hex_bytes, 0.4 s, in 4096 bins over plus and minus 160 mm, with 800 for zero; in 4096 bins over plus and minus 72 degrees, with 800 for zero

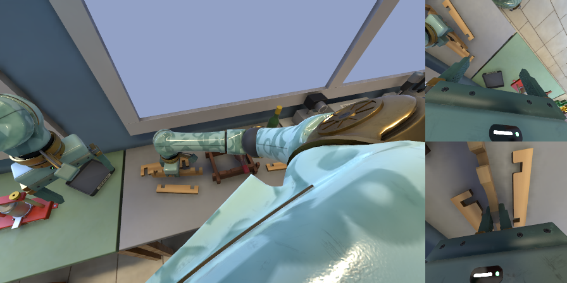R -151 641 333, 0 100 0, 6 0 -100, 14. L -315 386 176, 0 100 0, -71 0 -71, 110. Base. Head -45 52. Camera 689, 0 79 61, 100 0 0

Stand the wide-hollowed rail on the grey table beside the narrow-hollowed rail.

8037FE81B80B80480DFFF800800800800800800000800800800800800
